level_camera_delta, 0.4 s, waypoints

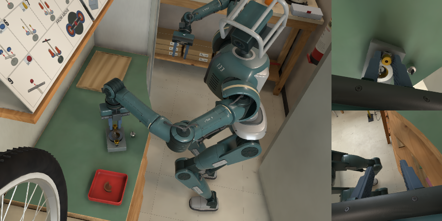R 177 918 1292, -16 57 -80, -98 -1 18, 50. L -102 959 815, 1 100 -1, 95 0 32, 24. Base. Camera 1009, 8 72 69, 99 -11 0

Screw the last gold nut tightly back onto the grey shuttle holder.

R500500500500500500500 L500500500500400501500 B500500500
